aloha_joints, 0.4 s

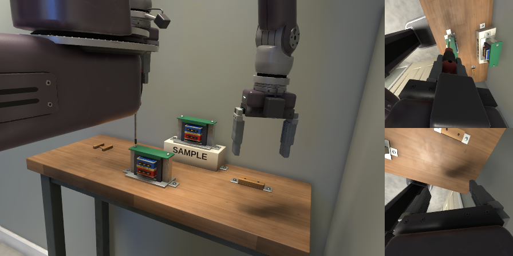R joints 22 29 34 99 -1 19 130, 387 -321 146, -1 0 -100, 48 -88 0, 94. L joints -29 17 28 96 0 39 92, 393 4 262, -1 0 -100, 90 -45 -1, 31. Torso joints 853. Base. Camera -141 -394 323, 88 39 -27, 42 -90 7
[-0.505, 0.294, 0.494, 1.673, 0.003, 0.686, 1.612, 0.33, 0.381, 0.506, 0.589, 1.726, -0.010, 0.325, 2.268, 1.00, 0.853, 0.000, 0.000, 0.000]

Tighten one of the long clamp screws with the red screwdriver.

[-0.520, 0.305, 0.499, 1.668, -0.048, 0.676, 1.583, 0.02, 0.381, 0.506, 0.590, 1.726, -0.010, 0.325, 2.268, 1.00, 0.853, 0.000, 0.000, 0.000]
